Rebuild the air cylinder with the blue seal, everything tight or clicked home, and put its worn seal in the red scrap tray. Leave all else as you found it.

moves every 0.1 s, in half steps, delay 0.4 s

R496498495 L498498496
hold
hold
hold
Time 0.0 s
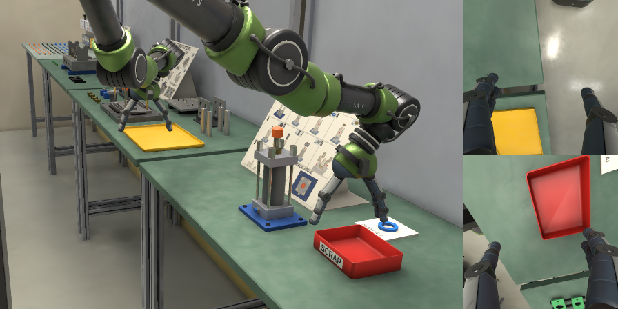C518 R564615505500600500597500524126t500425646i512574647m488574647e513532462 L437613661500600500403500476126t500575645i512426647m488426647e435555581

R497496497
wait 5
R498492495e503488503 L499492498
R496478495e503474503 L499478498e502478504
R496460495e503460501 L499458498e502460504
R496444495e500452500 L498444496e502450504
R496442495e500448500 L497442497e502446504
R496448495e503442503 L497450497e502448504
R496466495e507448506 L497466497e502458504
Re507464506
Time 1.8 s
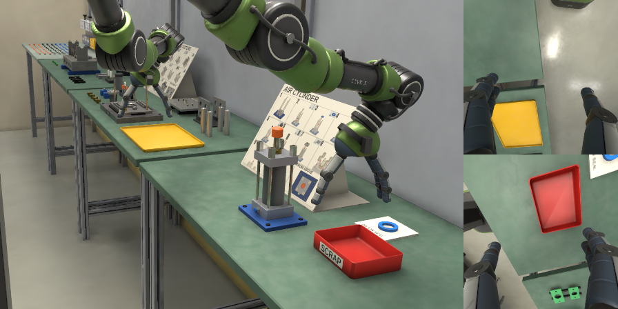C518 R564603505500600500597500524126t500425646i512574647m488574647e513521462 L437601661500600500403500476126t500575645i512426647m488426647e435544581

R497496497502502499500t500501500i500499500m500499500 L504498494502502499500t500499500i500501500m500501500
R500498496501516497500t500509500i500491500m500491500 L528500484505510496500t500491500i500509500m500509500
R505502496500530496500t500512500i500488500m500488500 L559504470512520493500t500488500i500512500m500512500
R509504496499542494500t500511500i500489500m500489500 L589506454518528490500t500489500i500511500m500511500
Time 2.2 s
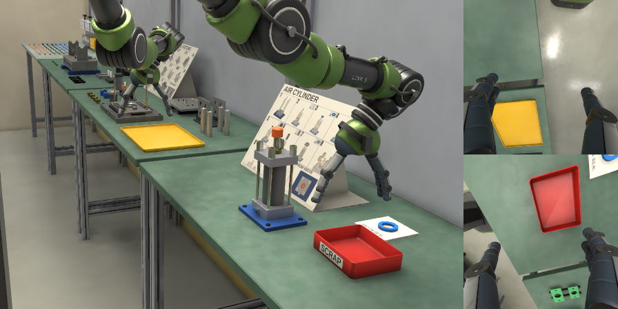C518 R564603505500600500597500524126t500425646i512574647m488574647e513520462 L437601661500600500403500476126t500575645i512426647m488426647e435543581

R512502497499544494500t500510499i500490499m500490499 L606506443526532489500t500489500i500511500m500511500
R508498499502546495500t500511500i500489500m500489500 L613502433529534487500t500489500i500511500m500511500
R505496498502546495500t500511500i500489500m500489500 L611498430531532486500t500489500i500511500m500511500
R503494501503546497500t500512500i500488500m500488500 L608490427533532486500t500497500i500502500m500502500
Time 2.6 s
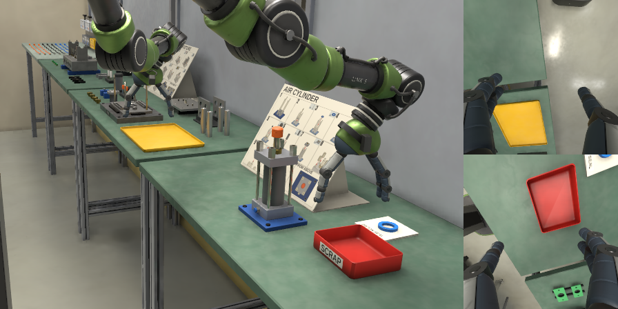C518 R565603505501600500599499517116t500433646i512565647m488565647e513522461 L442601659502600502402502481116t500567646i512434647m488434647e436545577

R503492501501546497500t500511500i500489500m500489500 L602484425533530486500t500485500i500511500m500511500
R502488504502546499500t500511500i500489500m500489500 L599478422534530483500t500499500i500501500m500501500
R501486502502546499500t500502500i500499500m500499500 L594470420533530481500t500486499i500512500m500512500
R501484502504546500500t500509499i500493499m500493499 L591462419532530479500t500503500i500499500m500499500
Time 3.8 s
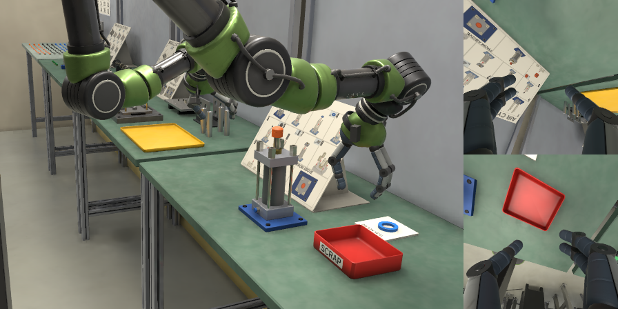C518 R568599507504600498578496438055t500464645i512536647m488536647e506535452 L495591623541580544412522542079t500549646i512452647m488452647e428562531

R494460487501546502500 L576434414526536480500
R495458483501546502500 L579434415525538482500
R496458480500546500500 L581436416523538483500
R495456478500546500500 L584438417525538487500
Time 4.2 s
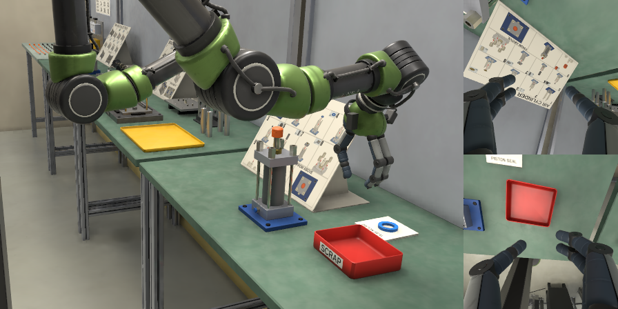C518 R568593507502600499558498419050t500466645i512533646m488533646e502539449 L509579608559567545425524562080t500549646i512452647m488452647e421562524

R494456476500546500500 L586442417526538489500
R492456473500546500500 L588446418526538491500
R493458470500546500500 L587450420527538492500
R493458468500544500500 L582458429527534497500
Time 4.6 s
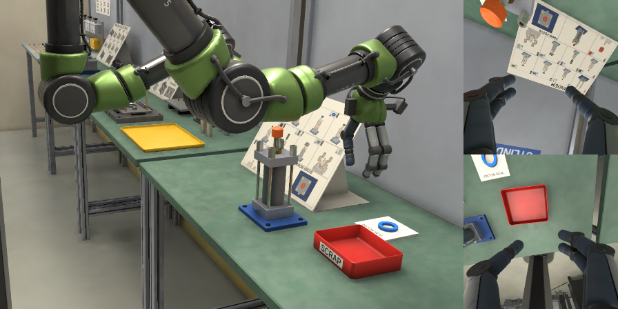C518 R567586505501600499533498406055t500463645i512535646m488535646e498543446 L524568593575553540443520580080t500549646i512452647m488452647e417562523

R494458467502544499500 L571468443523528499500
R494458467503546501500 L545480463515518500500
R493462470503544501500
R493472479503530501500
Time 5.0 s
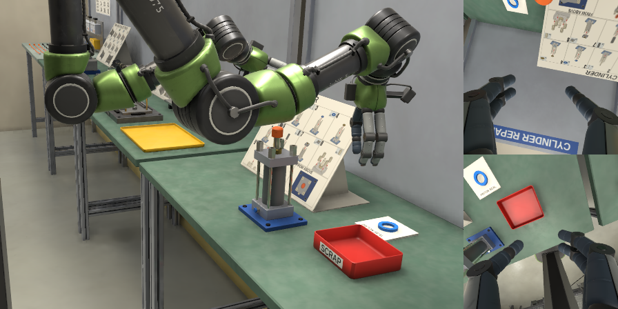C518 R566579500500600498506498400055t500463645i512535646m488535646e494547443 L539558579585543529464509593080t500549646i512452647m488452647e420562524

hold
hold
hold
hold
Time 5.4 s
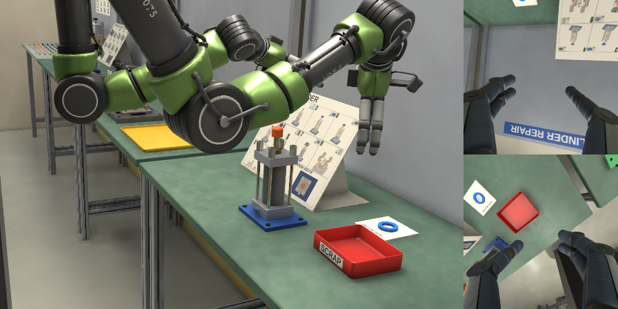C518 R566572495500600500479500402055t500463645i512535646m488535646e491549440 L549554571589540523476499597080t500549646i512452647m488452647e424562525

hold
hold
hold
hold
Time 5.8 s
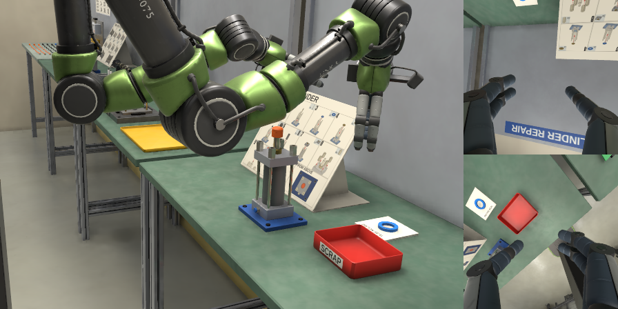C518 R565570494500600500472500404055t500463645i512535646m488535646e490550440 L549554571589540522476499597080t500549646i512452647m488452647e424562525

hold
R497498497 L497496497
hold
R497496497 L497496497
hold
R497498497
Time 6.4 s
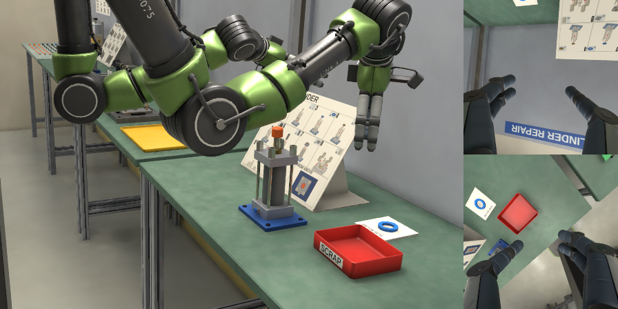C518 R565570494500600500473500404055t500463645i512535646m488535646e491550440 L549554571589540522476499597080t500549646i512452647m488452647e424562525

hold
B500501501
B500507505
B500519512
B500533521
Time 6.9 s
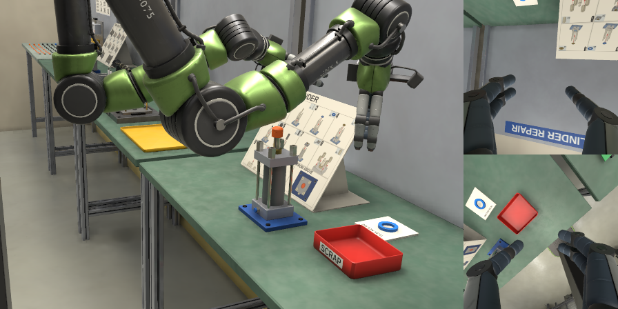C518 R565570494500600500473500404055t500463645i512535646m488535646e490550440 L549554571589540522476499597080t500549646i512452647m488452647e424562525

R495498513497500499500 L493502514 B499545529
B499552534
B499556536
B499556536
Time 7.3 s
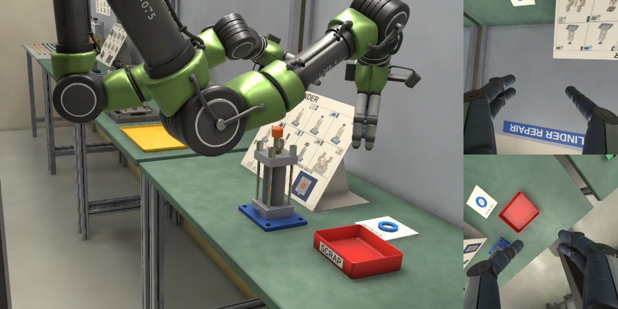C518 R564570497499600501474501403055t500463645i512535646m488535646e490550444 L547553575588540524474498597080t500549646i512452647m488452647e422562529

B499552533
B499543528
B499531521
R501498488 B500518513
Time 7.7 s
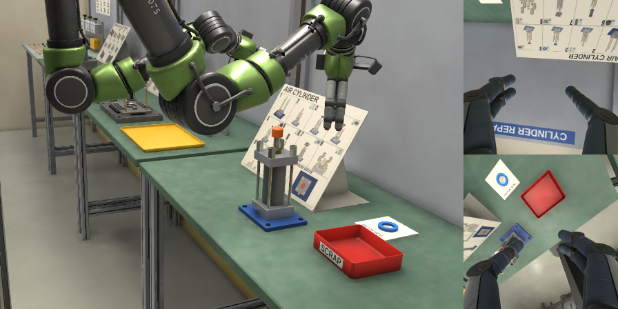C518 R554570534500600500483500401055t500463645i512535646m488535646e486550471 L530554609586540532465499594080t500549646i512452647m488452647e411562549

hold
hold
hold
hold
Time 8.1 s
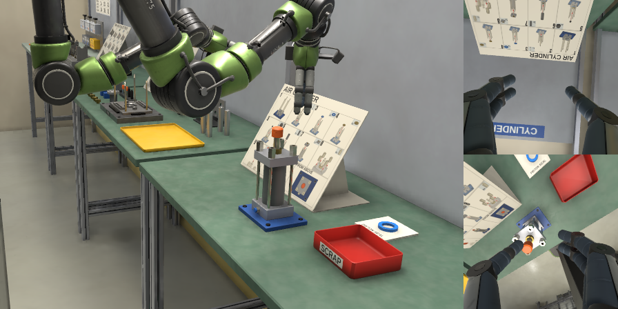C518 R543570563500600499492499400055t500463645i512535646m488535646e480550495 L512554636583540539458500591080t500549646i512452647m488452647e399562566

hold
hold
hold
hold
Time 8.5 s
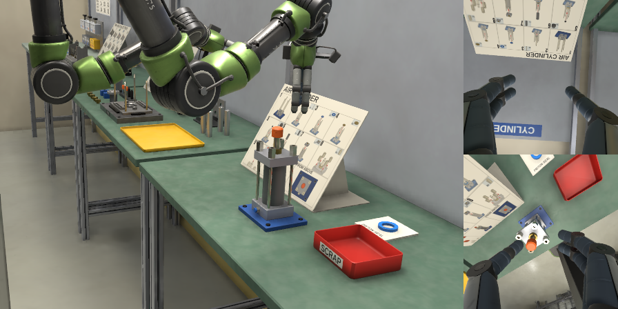C518 R543570564500600500492500400055t500463645i512535646m488535646e480550497 L511553637583540540457499590080t500549646i512452647m488452647e398562568

hold
hold
hold
hold
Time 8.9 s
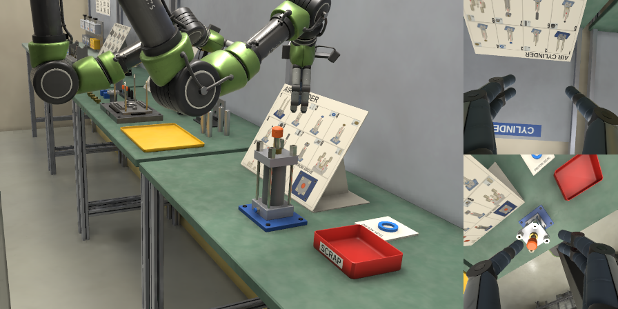C518 R542570565500600500493500400055t500463645i512535646m488535646e480550497 L510554638583540540457499590080t500549646i512452647m488452647e398562568

hold
hold
hold
R481510511500494500500t500505500i500495500m500495500
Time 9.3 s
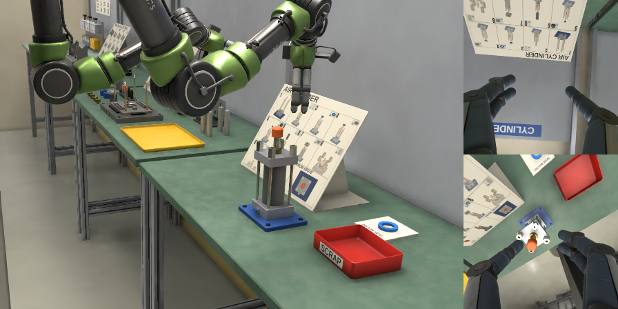C518 R542570565500600500492500400055t500463645i512535646m488535646e480550497 L511554637583540540457499590080t500549646i512452647m488452647e398562568

R464522522500488500500
R449532533500482500500i500495500m500495500
R447534534500482500500t500503500
R454538529502484499500t500514497i500489498m500489498
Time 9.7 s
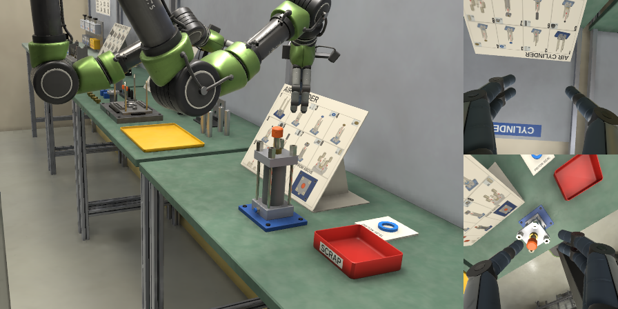C518 R542570565500600500492500400055t500463645i512535646m488535646e480550497 L511554638583540540457499590080t500549646i512452647m488452647e398562568

R466542522502490499500t500505499i500496499m500496499
R479546511502494499500t500515496i500488497m500488497
R491548504t500494502i500504501m500504501
R496548500
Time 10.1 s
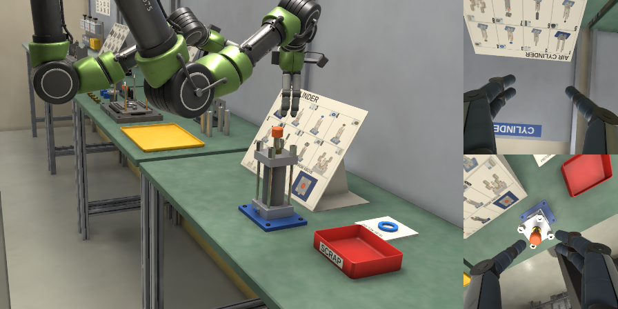C518 R535574570500600500501500400045t500468645i512531647m488531647e476551498 L511554638583540540457499590080t500549646i512452647m488452647e398562568

R497544499
R497530499
hold
hold
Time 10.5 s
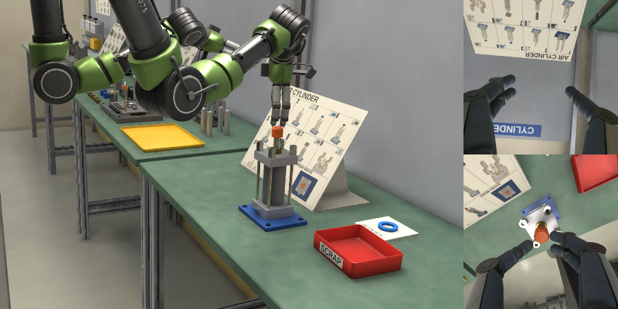C518 R531582573500600500506500400025t500480643i512522645m488522645e473552497 L511554638583540540457499590080t500549646i512452647m488452647e398562568

R498500496
hold
hold
hold
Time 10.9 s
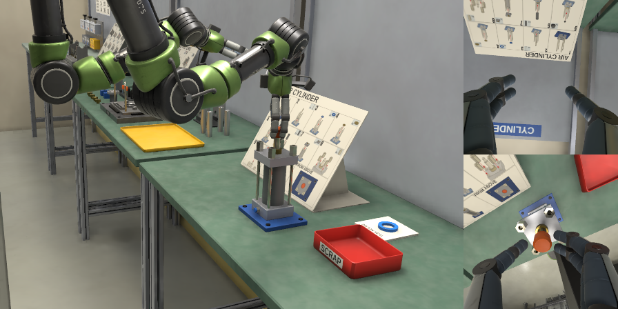C518 R531588573500600500506500400041t500470646i512528646m488528646e472553496 L511554638583540540457499590080t500549646i512452647m488452647e398562568

R500496496t500504500i500496500m500496500
R504496494t500505500
Rt500505500i500495500m500495500
R503498497498500501500t500505500i500496500m500496500
Rt500505500i500496500m500496500
R499498498t500505500i500496500m500496500
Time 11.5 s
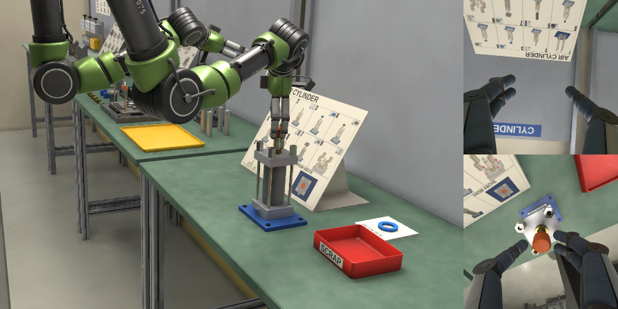C518 R531588573500600500506500400038t500472646i512527646m488527646e472553496 L511554638583540540457499590080t500549646i512452647m488452647e398562568

Rt500503500i500496500m500496500
Rt500499500i500496500m500496500
Ri500496500m500496500
Ri500496500m500496500
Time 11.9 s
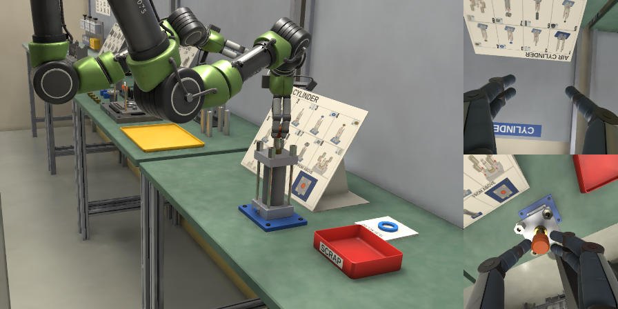C518 R532588572500600499506499400027t500478646i512522646m488522646e473553496 L511554638583540540457499590080t500549646i512452647m488452647e398562568

Ri500496500m500496500
R497494497i500495500m500495500
R497470499t500507498i500496499m500496499
R497442499t500521492i500488495m500487495
R500424500t500532484i500479490m500479490
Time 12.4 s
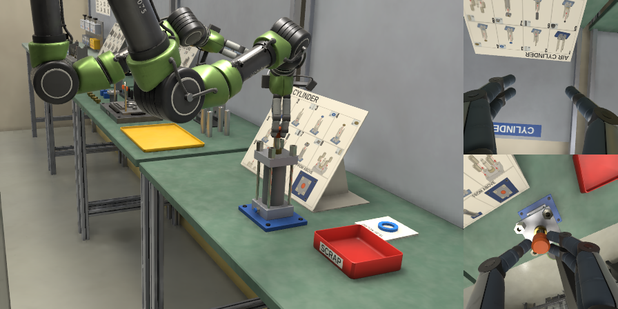C518 R532588572500600499506499400023t500477646i512517646m488517647e473553496 L511554638583540540457499590080t500549646i512452647m488452647e398562568

R499420498t500533482i500475487m500475487
R499430498i500473486m500473486
R497444497
R497454499
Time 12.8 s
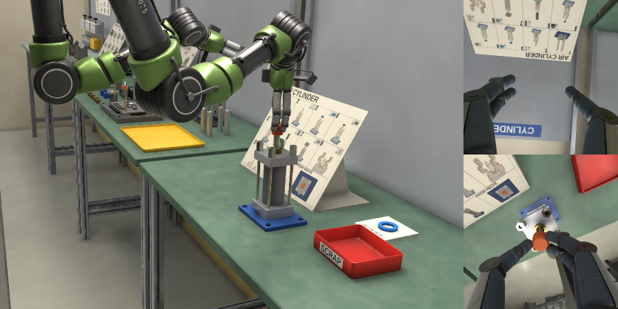C518 R531583572500600499506499400019t500480645i512516647m488515647e473553496 L511554638583540540457499590080t500549646i512452647m488452647e398562568

R497460497
R494462492502498499500
R488470481
R472496460500494500500
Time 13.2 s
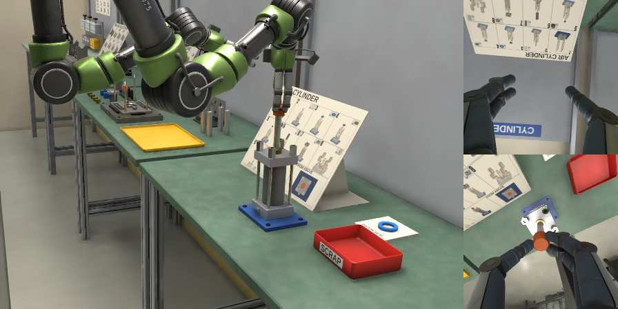C518 R531572572500600499506499400017t500481644i512515646m488515646e476551499 L511554638583540540457499590080t500549646i512452647m488452647e398562568

R453518438499492503500
R437536416499490503500
R429542402500488500500
R425550399500486500500
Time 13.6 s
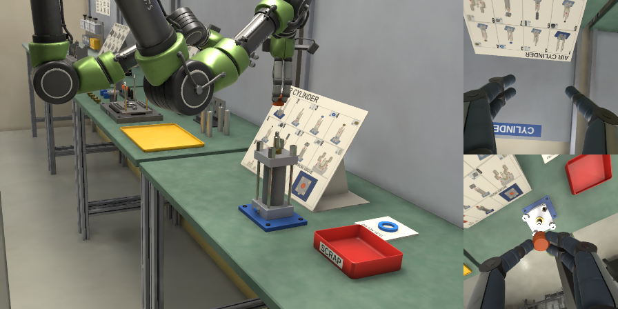C518 R530566571500600500507500400017t500481644i512515646m488515646e477550500 L511554638583540540457499590080t500549646i512452647m488452647e398562568

R427560403500486500500
R438580418498488501500
R452600436498490501500
R470618461498492501500
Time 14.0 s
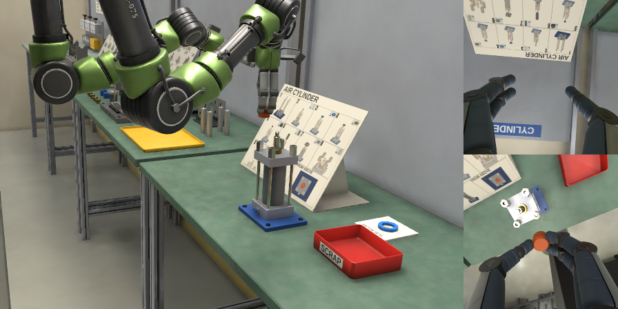C518 R520572557500600500513500401017t500481644i512515646m488515646e468556490 L511554638583540540457499590080t500549646i512452647m488452647e398562568

R484628479500494500500
R492634492500494500500
R496634495
R497634497500496500500t500530484
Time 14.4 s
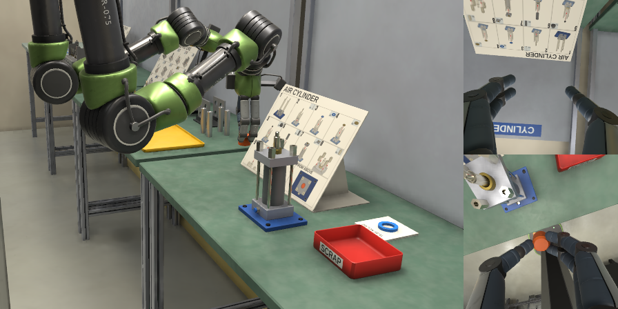C518 R510587543500600500520500402017t500481644i512515646m488515646e453561475 L510554637583540540457499590080t500549646i512452647m488452647e398562568

R498632496500496500500
R497632499502496499500
R497628499502496499500
R497610499
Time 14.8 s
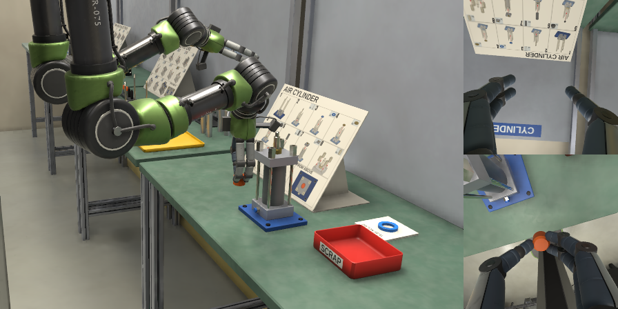C518 R509610542499600499524500403017t500481644i512515646m488515646e447562470 L511554638583540540457499590080t500549646i512452647m488452647e398562568

R499586498
R499552498501498497500
hold
hold
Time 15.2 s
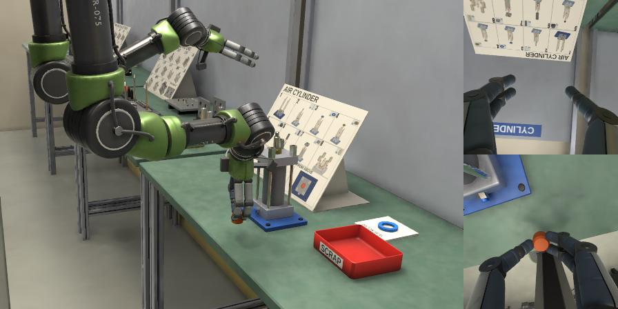C518 R508633542499600499526500403017t500481644i512515646m488515646e448562471 L511554638583540540457499590080t500549646i512452647m488452647e398562568

hold
hold
Rt500524490i500480491m500480491
Rt500508498i500493498m500493498
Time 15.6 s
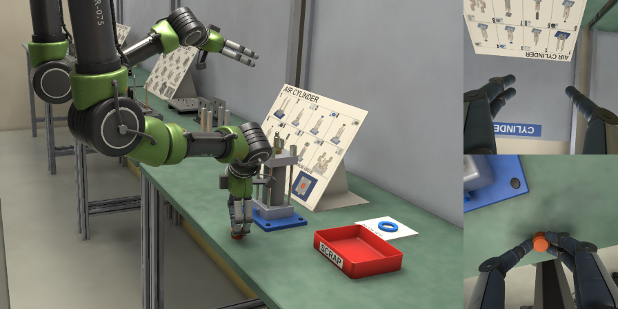C518 R509641542500600500527500404017t500481644i512515646m488515646e449562472 L510553637583540540457499590080t500549646i512452647m488452647e398562568

Rt500499500i500501500m500501500
Rt500498500i500502500m500502500
Rt500497500i500503500m500503500
Rt500497500i500504500m500504500
Rt500497500
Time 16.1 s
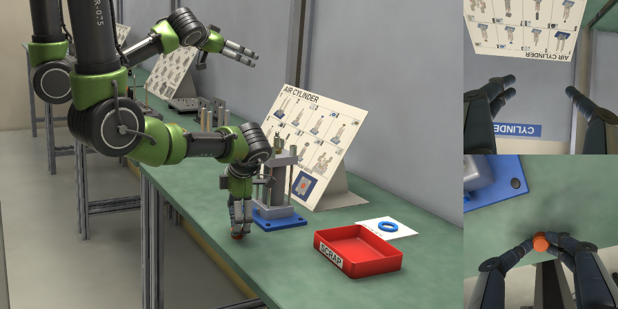C518 R509641542500600500527500404018t500480644i512515646m488515646e449562472 L510554637583540540457499590080t500549646i512452647m488452647e398562568

Rt500498500i500505500m500505500
Rt500500501
Rm500504501
R497494499t500500501i500502501
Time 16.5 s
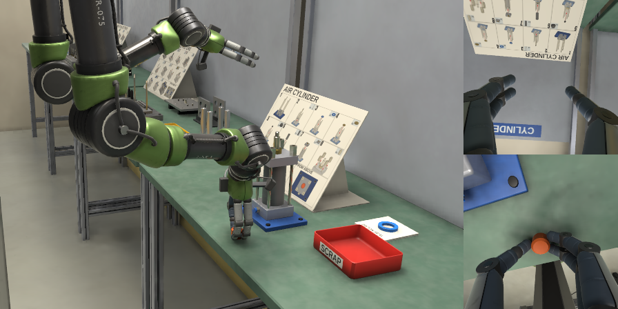C518 R509642542500600500527500404025t500477645i512518646m488518646e449562472 L511554638583540540457499590080t500549646i512452647m488452647e398562568

R500472500
R499444498
R499410498
R497388497
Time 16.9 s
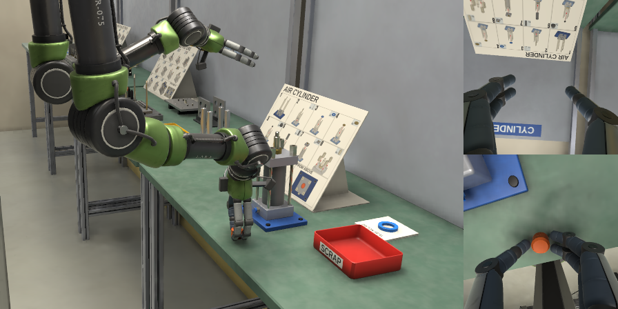C518 R508642542500600500527500404031t500475645i512523646m488523646e449562472 L510554637583540540457499590080t500549646i512452647m488452647e398562568

R497372499
R497366499
R500366500
R503366501
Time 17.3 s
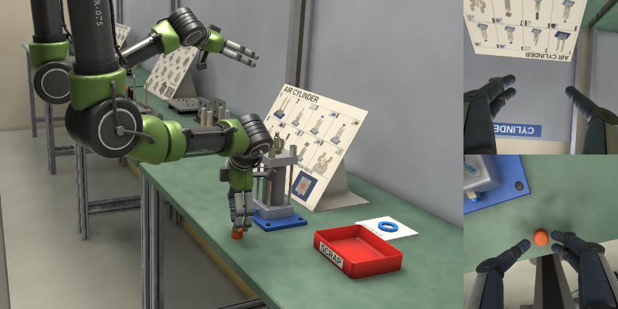C518 R509634542500600500527500404032t500475646i512524647m488524647e448562471 L511554638583540540457499590080t500549646i512452647m488452647e398562568

R510368507
R521376519499502503500
R548406540499504503500
R573440562498506501500
